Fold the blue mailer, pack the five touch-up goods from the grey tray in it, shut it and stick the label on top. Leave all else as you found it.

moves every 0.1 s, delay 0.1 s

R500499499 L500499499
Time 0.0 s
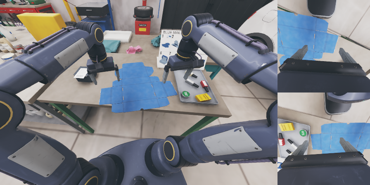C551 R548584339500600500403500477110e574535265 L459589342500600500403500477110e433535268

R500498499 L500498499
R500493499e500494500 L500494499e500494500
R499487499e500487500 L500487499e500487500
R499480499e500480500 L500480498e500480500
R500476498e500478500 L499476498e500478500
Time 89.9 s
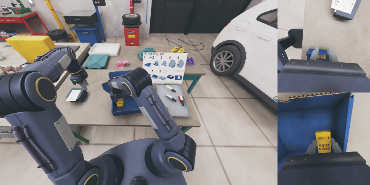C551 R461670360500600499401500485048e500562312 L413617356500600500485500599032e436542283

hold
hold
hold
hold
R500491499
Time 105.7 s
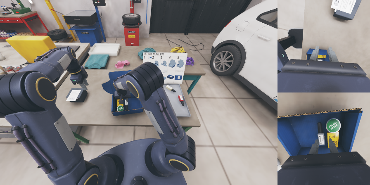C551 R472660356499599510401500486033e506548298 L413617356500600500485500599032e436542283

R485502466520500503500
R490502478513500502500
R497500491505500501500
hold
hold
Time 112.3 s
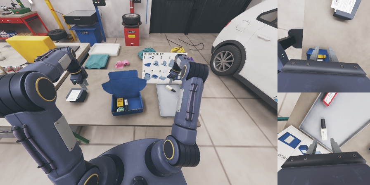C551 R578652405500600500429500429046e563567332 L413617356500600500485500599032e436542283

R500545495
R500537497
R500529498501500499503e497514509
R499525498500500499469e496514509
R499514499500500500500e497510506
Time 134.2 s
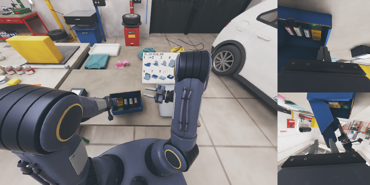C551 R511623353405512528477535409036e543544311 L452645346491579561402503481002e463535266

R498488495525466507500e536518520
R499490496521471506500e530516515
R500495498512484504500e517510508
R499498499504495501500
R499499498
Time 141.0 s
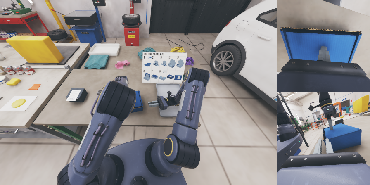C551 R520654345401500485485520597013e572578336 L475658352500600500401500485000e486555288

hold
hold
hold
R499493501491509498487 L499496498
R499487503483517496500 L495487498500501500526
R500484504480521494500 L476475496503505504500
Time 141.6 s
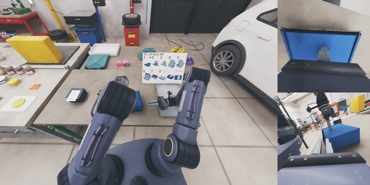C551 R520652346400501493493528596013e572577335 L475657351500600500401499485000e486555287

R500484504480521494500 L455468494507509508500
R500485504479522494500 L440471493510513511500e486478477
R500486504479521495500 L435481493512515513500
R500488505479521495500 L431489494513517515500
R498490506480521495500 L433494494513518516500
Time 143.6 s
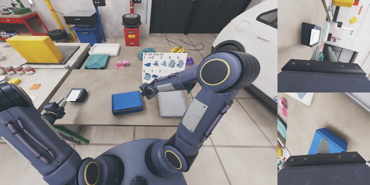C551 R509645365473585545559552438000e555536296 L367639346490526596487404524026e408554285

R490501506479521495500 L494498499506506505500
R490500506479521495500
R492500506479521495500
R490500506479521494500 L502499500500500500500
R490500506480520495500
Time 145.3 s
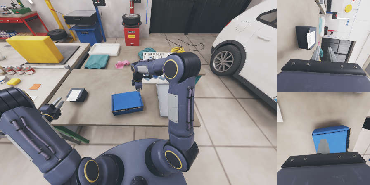C551 R500645370500600498514498401000e537547314 L362638346501514599501401514026e401562287

hold
L501506500
L500523503
L500536505
L500541506
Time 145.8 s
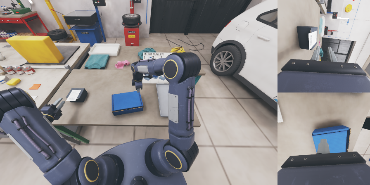C551 R500645371500600498514498401000e536547314 L362642347501514599501401514026e399565289

L501536510501500500500
L501524517
L502514522
L502505522
L502501517
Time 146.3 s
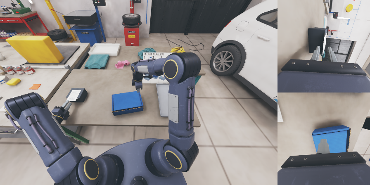C551 R500645370500600498514498401000e537547314 L362658354501513599500401513026e395579296

L501499512
L500499506500500500474
L501498503
hold
hold
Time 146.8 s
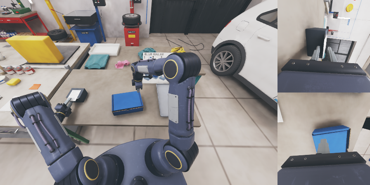C551 R500645370500600498514498401000e537547314 L362658360501513599500401513026e396580298

hold
hold
hold
hold
L501501497
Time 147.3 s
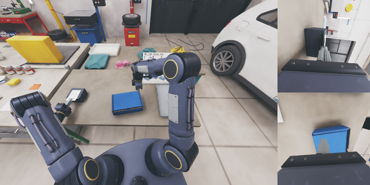C551 R500645370500600498514498401000e536547314 L362657360501512599500401512000e396580298

L500499496501500500500
L500496492503500500500
L500490486504500500500
L501484481503500500500
L501477479e503483492
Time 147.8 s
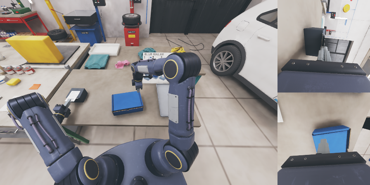C551 R500645370500600498514498401000e537547314 L362655356501508600500400508000e395580297

L501473479498500500500
L501468484495501500500
L513471491495500501500
L537481497496497501500
L559491501498495500500
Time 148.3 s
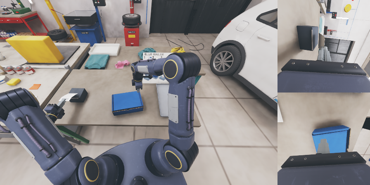C551 R500645370500600498514498401000e537547314 L363643349501513599500401513000e399566291

L567495502499495500500
L566495501499495500500e530482502
L567495501499496500500e532485505
L565496502500496500500e532487507
L566497502500495500500
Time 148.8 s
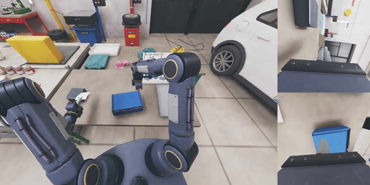C551 R500646370500600498514498401000e536547314 L398640350491516598499401516000e415554290

L565498502499495500500
R501499499 L565498502499496500500
L566499503500496500500
L565501503500496500500
L566502501
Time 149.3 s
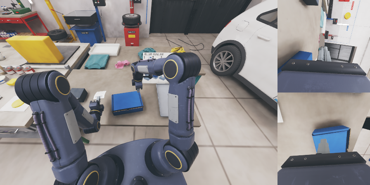C551 R500645370500600498514498401000e536547314 L431639352484517597498401516000e434551295

L566503497500498499500
L566504494
L564505493500499500500
L559507494
L552509496
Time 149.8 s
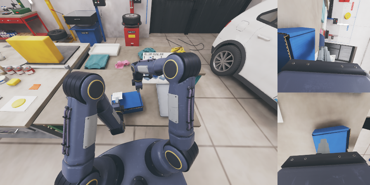C551 R500645370500600498514498401000e536547314 L465641350481517597497401517000e460554299

L543512499e529515504
L537514502e524517506
L528512504e518515506
L514506502
hold
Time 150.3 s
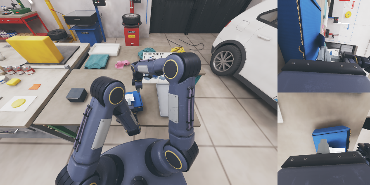C551 R500645370500600498514498401000e536547314 L483647351481517597497401517000e476561301

hold
L499499499
hold
hold
L499499499
hold
hold
L499500499
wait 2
L499503498
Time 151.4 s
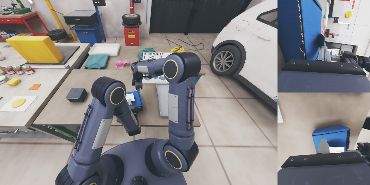C551 R500645370500600498514498401000e536547314 L484648351481517597497401517000e476562301

R498500498 L498508496499500499500
R486504497501499500500 L498510495498500499500
R472508495501498500500 L499510495496500499500
R462510493501497500500 L500510496495500499500
R461512493501497500500 L500510496494500499500
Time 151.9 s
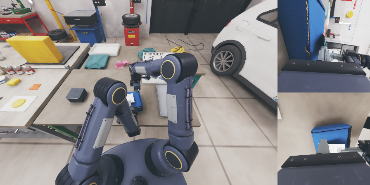C551 R497647370500600499515499401000e533548315 L483651350481519596496402519000e477564302

R467514494501497500500 L500507497495500499500
R476517495
R485519497
R494519498
R500512499
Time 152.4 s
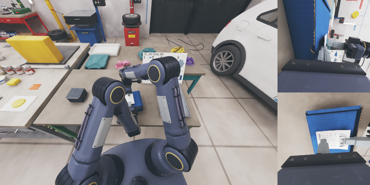C551 R481655367500600500519500402000e523553318 L483654349482526595495404526000e476564303

hold
R501504499
hold
L500499499500500500514
L500499499500500500509
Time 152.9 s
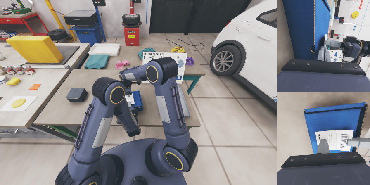C551 R480657368500600500519500402000e522554319 L483654349482526595495404526000e475564303

hold
hold
hold
hold
L500499498
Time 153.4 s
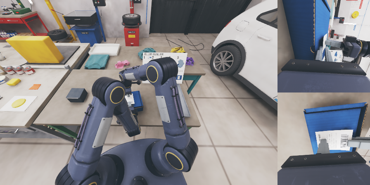C551 R480657368500600500519500402000e522554319 L483654349482526595495404526009e475564303

L498498493
L496496487
L489496480
R501503498 L480494476
R502498496 L468486480494500499500
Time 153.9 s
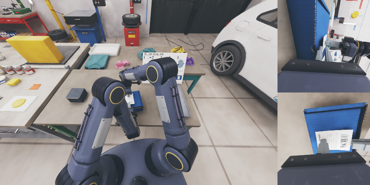C551 R480657368500600500519500402000e522554319 L482653345482526595495404526009e476563302

R502493492 L461475489488500498540e438452474
R503493480 L457469496484499497540e417442455
R505496470 L455470500482499497540
R505504474 L454471503481500496540
R503510489 L455472505481500496531
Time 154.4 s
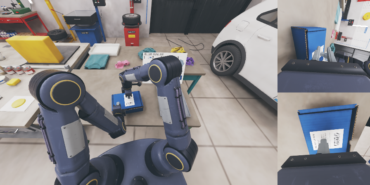C551 R482656361500600500519500402000e524550315 L463643340482546587491411545029e447542285

R501509498 L461475505484500497500
L468479505486500497500
L473482504488500497500e489496462
R501499497 L483487503492501498500
R502493493 L494493501
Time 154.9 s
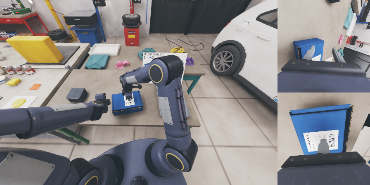C551 R482658358500600500519500402000e524550315 L443631342486569571486427567060e427533254

R504492482
R506495471
R506504474
R503510487
R501509498
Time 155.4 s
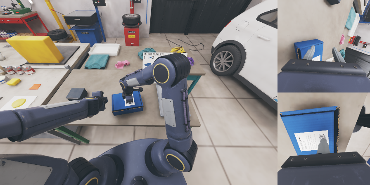C551 R484657349500600500519500402000e527545310 L441629343487571569486429570060e426533251

R500505500500500500500 L500500500
hold
hold
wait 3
L501500499
hold
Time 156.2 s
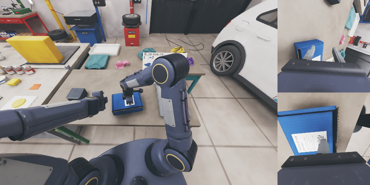C551 R484658349500600501519501402000e526546310 L441629343487571569486430570060e426533251

hold
L501499499
R501503499
R501495498
R502485499500500500540
R514473504500500500540
R531467511500500500540
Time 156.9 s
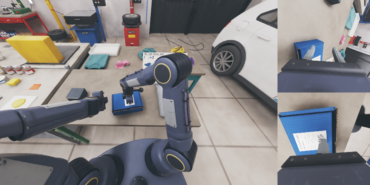C551 R485655349500600501519500402000e527545309 L442629343487571569486430570060e427533251

R543466516500500500540
R545467516500500500540
R544467516500500500540
R543467516500500500537
R544466516
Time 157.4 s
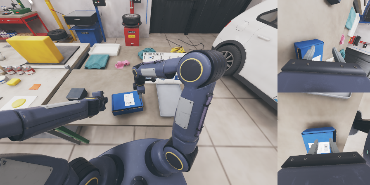C551 R503639356500600500519500402037e544539303 L441629343487571569486430570060e426533251

R543467516
R529478510
R514490504
hold
hold
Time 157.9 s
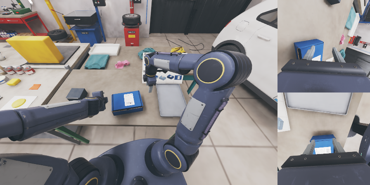C551 R520627363500600500519500402060e554537299 L441629343487571569486430570060e426533251

hold
hold
R499499499
R498499499
hold
hold
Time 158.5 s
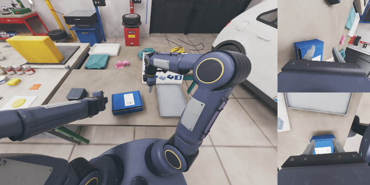C551 R519627363500600500519500402060e553537299 L441629343486571569486430570060e426533251

hold
hold
hold
hold
hold
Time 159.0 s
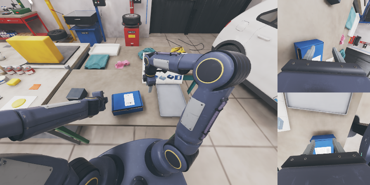C551 R519627363500600500519500402060e553537299 L441629343486571569486430570060e426533251

hold
hold
hold
hold
hold
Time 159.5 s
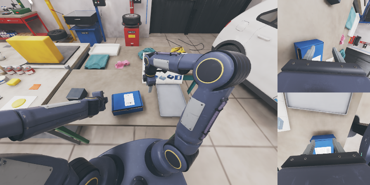C551 R519627363500600500519500402060e553537299 L441629343487571569486430570060e426533251

done
